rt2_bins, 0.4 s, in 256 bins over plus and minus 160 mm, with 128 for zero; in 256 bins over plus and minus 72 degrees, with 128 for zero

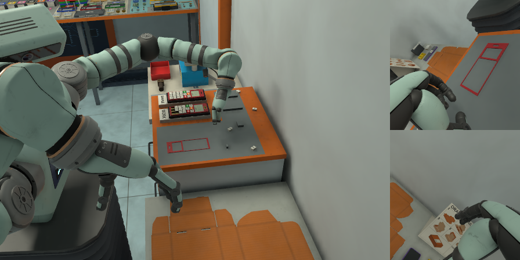R 364 -375 1307, 0 0 -100, 100 0 0, 81, tips 13 -10 103, 18 89 104, 3 90 105. L 517 273 974, -8 2 -100, 23 97 0, 11, tips 14 -23 91, 14 -56 91, 5 -37 62. Base. Camera 447 -695 1666, 0 80 -60, 100 -2 -4

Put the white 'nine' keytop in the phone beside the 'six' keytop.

0 128 128 128 128 128 128 0 128 128 128 128 128 128 128 128 128 184 83 124 128 127 187 220 128 128 128 128 128 128 128 128 128 128 128 128
